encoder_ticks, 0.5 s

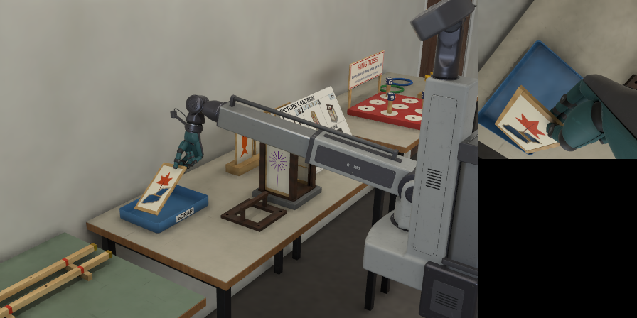R joints -12 100 315 18 -96 102, 829 260 946, -2 82 -58, 2 -57 -82, 1, tips 15 39 122, 23 57 122, 7 54 123, -8 29 64, -17 31 56. Torso joints 516. Base. Camera -618 1692 1820, 58 -71 -38, -78 -63 0
1915,3184,315,2250,953,3212,1,15,39,122,23,57,122,7,54,123,-8,29,64,-17,31,56,516,0,0,2048

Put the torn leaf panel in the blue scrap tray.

1912,3170,303,2250,995,3180,0,14,54,116,22,53,121,6,44,118,-8,29,63,-17,31,57,516,0,0,2048
